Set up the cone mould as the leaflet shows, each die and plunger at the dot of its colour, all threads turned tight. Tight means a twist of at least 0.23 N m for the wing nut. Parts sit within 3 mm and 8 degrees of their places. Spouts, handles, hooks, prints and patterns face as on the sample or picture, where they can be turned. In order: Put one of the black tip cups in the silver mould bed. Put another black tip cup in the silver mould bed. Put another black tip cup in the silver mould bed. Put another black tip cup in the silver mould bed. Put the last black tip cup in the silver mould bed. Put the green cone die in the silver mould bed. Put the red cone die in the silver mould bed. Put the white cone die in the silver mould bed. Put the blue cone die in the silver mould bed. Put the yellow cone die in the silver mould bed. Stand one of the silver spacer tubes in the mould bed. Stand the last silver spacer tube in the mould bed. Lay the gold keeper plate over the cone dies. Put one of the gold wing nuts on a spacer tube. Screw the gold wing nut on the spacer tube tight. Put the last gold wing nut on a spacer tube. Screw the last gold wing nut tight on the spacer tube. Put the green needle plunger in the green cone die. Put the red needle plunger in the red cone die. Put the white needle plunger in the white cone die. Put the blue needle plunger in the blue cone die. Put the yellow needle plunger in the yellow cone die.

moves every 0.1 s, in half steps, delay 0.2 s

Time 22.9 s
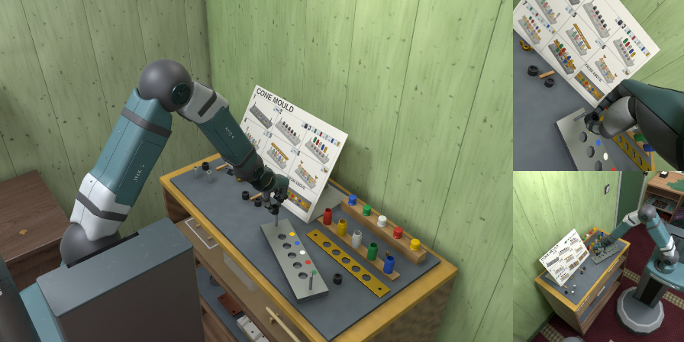C537 R514738515499600500573500568008t515531624i515562625m507545563e461612460

R510556484500502500500
R503530495
R501510497500500500500
hold
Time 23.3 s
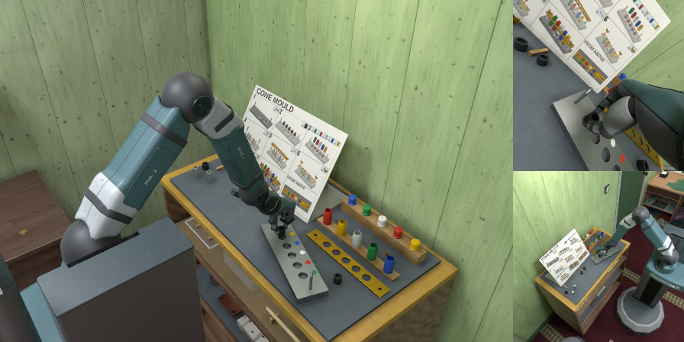C537 R516751511500600500575500566008t515531624i515562625m507545563e468619463

hold
R500500500
R501504502501500497500
R503506501503498495500
R503510501
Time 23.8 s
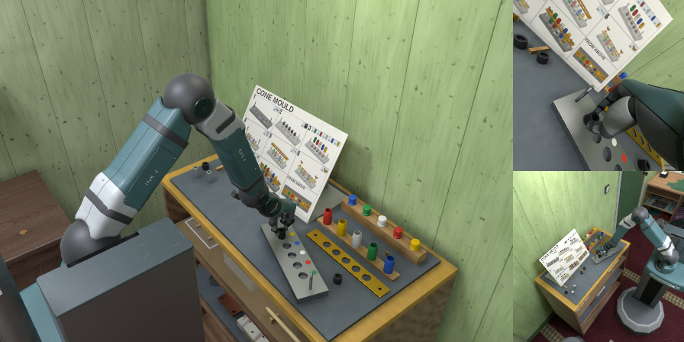C537 R516751511500600500575500566008t515531624i515562625m507545563e468619464

R500512500
R500512500
R500510500
R500508500
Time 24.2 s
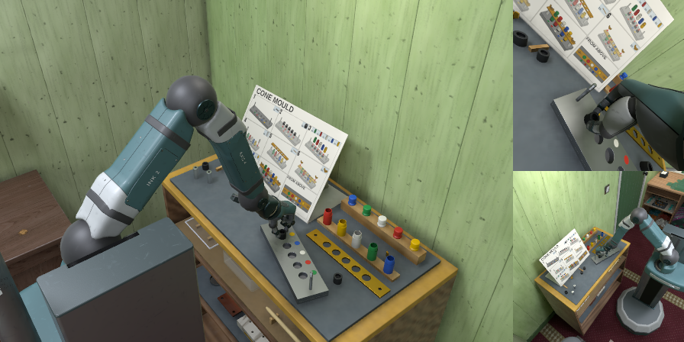C537 R517753511502600501575498567008t515531624i515562625m507545563e469621464

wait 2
Ri502487496
R500502500t501507498i501494498
R500504500t500499500i500501500
Rt500497500i500502500
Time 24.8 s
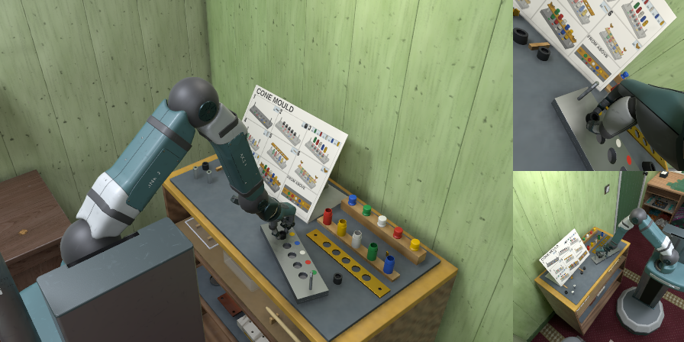C537 R517754511502600501575498567008t515531624i515562625m507545563e470622465

Rt500496500i500504500
Rt500493500i500506500m500499503
R500500500t500496500i500504500m500498504
R500490500t500493500i500504500m500499507
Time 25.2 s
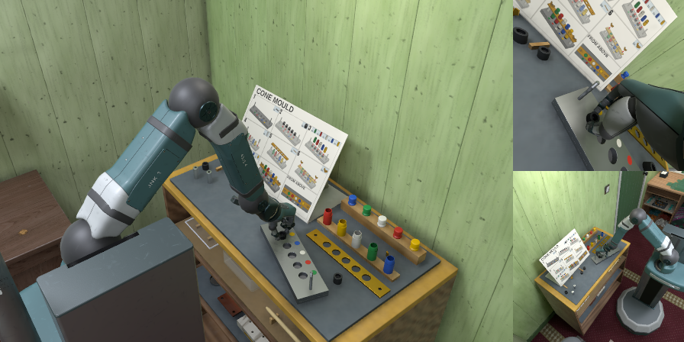C537 R517755511502600501575498567012t515528624i515565625m507545563e470622465

R498476501t500494501i500503500m500500506
R497450505t500497501m500500506
R493430517500496500500t500500501
R483426541498490501500t500502500
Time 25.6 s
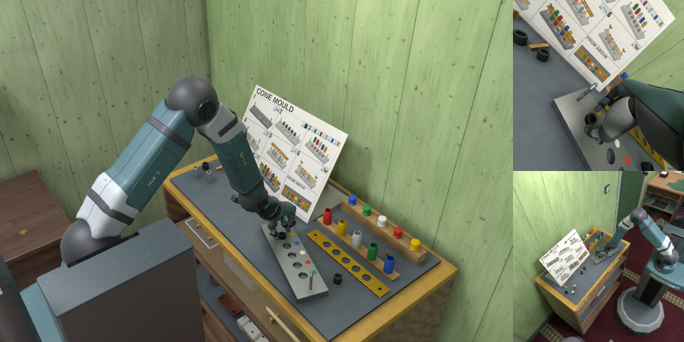C537 R517752511502600501575498567021t515521624i515571625m507543570e468619463

R470438566499486503500m500501502
R463466589501482502500
R459496599501480502500
R458522599499480503500
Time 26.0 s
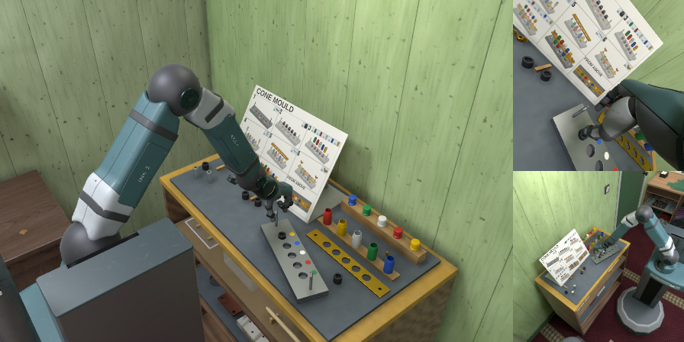C537 R513738521501600501569499572021t515522625i515572625m507543574e460613463

R457536597501482502500
R458548593501484502500
R461552583500486500500
R471550561500490500500
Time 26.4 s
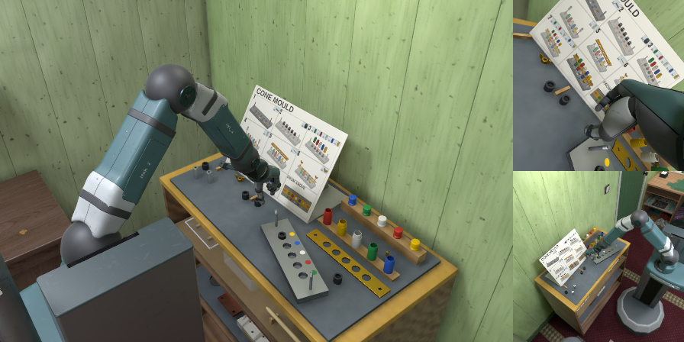C537 R504743540500600500559500580021t515522624i515572625m507544574e458621474

R481540539502494499500
R489522518
R494508508
hold
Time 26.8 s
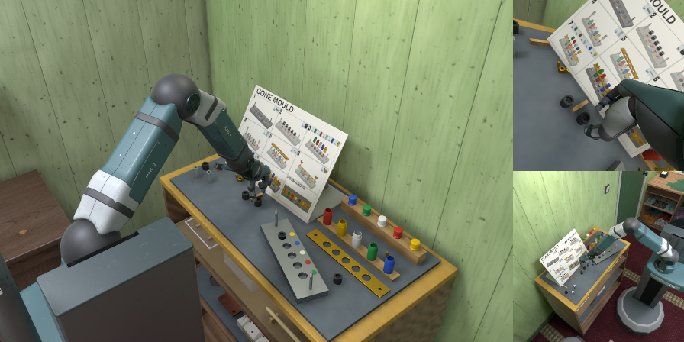C537 R499752552500600500554500584021t515522624i515572625m507544574e459629481

R500500500500500500500
hold
R500510500
R500520500t500505500i500496500
R500526500
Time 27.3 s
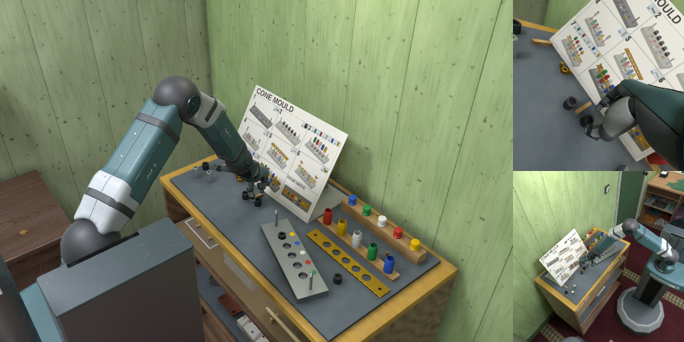C537 R499753552500600500554500584021t515522624i515572625m507544574e459629482

R500522500t500505500i500496500
R500512500t500505500i500496500
R500504500t500504500i500496500
Rt500504500i500496500
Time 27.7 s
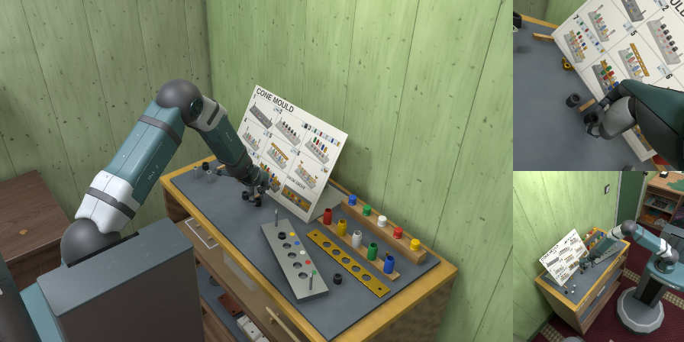C537 R499757552500600500554500584014t515527624i515568625m507544574e460632483

Rt500502500i500498500
Rt500505499i500495499m500500499
R499496498t501511497i502489497m500500497
R501478496t501515495i502485495
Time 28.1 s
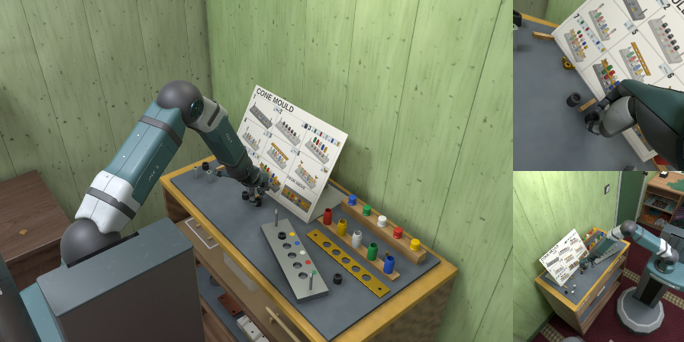C537 R499757552500600500554500584010t515530625i515565626m507544574e460632484

R505456490500502500500m500500497
R513438469500506500500t501515495i502485495m500500497
R521430447500508500500m500500497
R529430430500512500500m500500497
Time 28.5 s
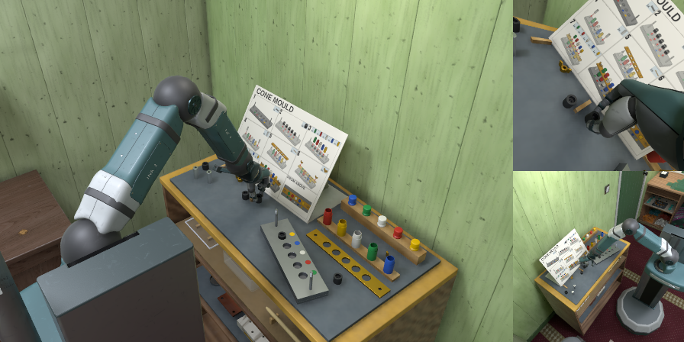C537 R500750550500600500555500583007t516532624i515563625m507544571e459626480

R533440418498514501500m500500497
R535452412498516501500
R538464406498518501500m500500497
R541476403500520500500
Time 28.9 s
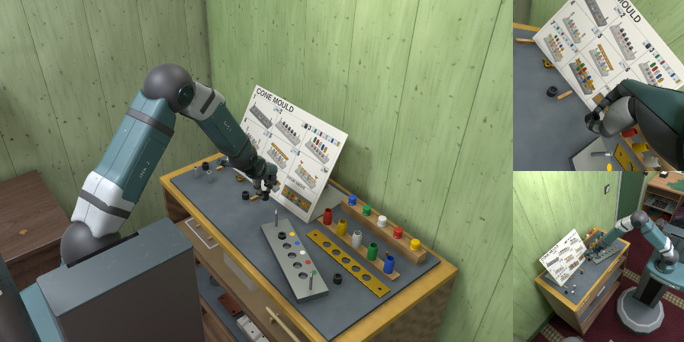C537 R506737534500600500563500578007t516532624i515563625m507544567e457614468

R542488401500520500500m500500497
R541508401498520501500
R540530406498520501500
R534554422500516500500
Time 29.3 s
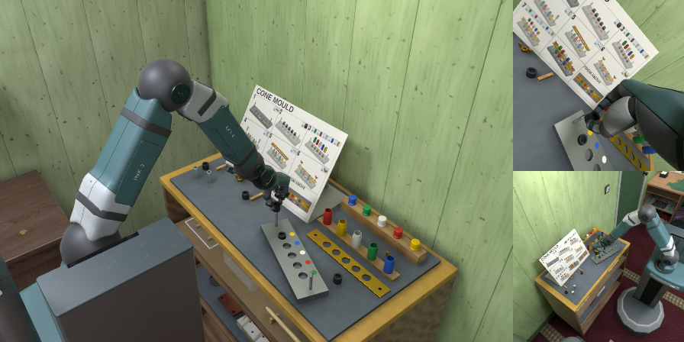C537 R514735514500600500573500568007t516532624i515563625m507544564e459609458

R526572444500512500500
R515568466498508501500
R508552485
R502528493
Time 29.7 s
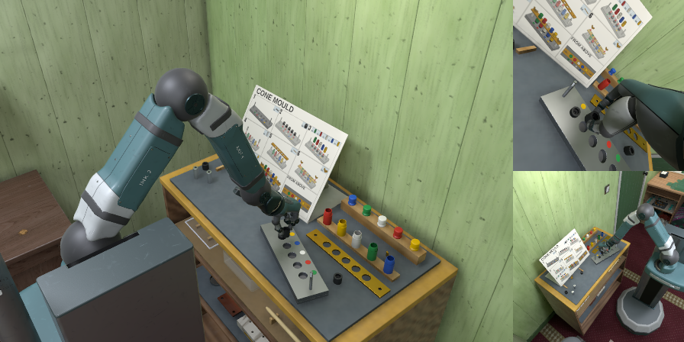C537 R519747503499600500580501561007t516532624i515563625m507544563e468615458

R501510497
hold
hold
hold
R498502501501498497500
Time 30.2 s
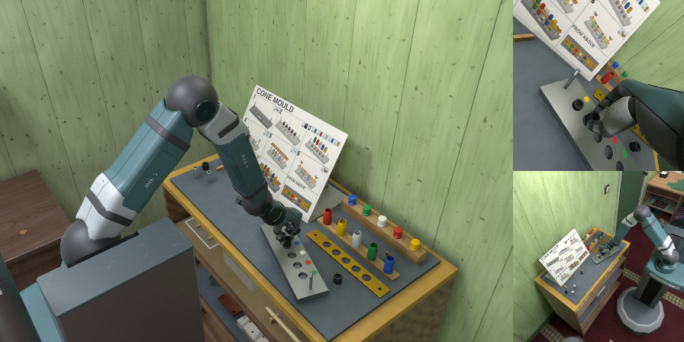C537 R520751502499600500580501560007t516532624i515563625m507544563e470618459

R498506501503498495500
R497510499
R500512500501500497500
R500512500
R500512500
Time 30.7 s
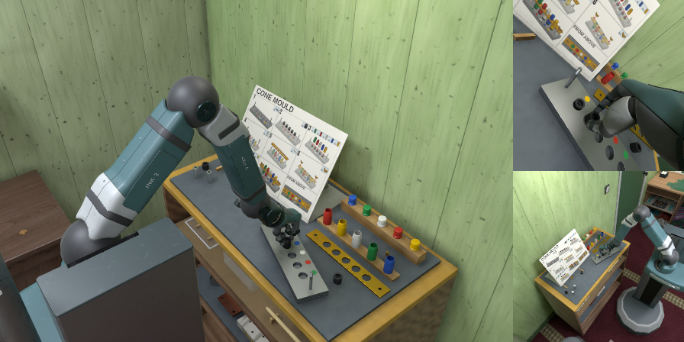C537 R520752502502600501579498561007t516532624i515563625m507544563e471619460

R500510500
R500504500
hold
hold
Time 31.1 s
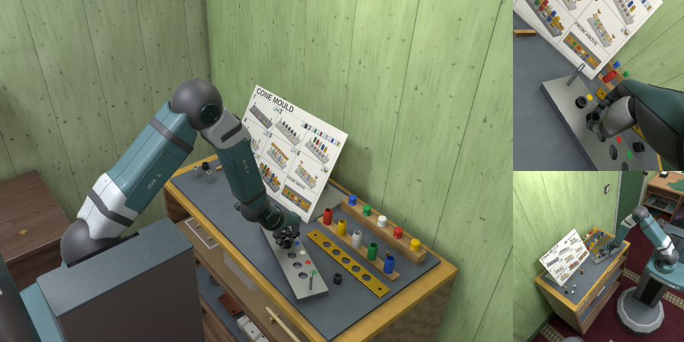C537 R520755502502600501579498561007t516532624i515563625m507544563e472621461

R500502500t500513496i502486496m500501499
Rt500506499i501494499
R500502500t500499500i500501500m500499500
Rt500497500i500502500m500499501
Rt500495500i500504500
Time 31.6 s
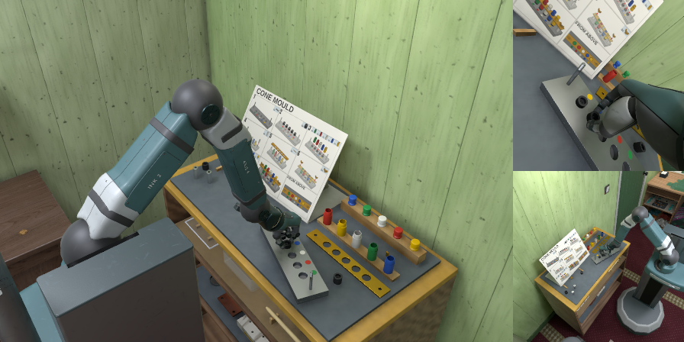C537 R520755502502600501579498561008t515532624i515564625m507545563e472621461

Rt500492500i500506500m500500504
R500494500t500491500m500500506
R500486500t500491501i500502500m499499507
R500476500t500496500m499500506
